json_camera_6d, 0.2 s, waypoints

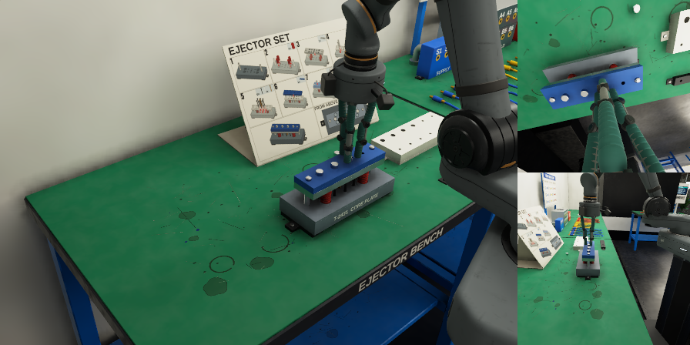R 194 -43 1126, 0 83 56, 35 -52 77, 22. Base. Camera 722, 0 -83 -56
{"arm": {"position": [0.194, -0.043, 1.126], "rotation": [-0.935, -0.200, 0.292, 0.354, -0.524, 0.775], "gripper": 0.022}, "base": [0.000, 0.000, 0.000]}

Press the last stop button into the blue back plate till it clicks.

{"arm": {"position": [0.194, -0.057, 1.126], "rotation": [-0.935, -0.196, 0.294, 0.354, -0.526, 0.774], "gripper": 0.022}, "base": [0.000, 0.000, 0.000]}
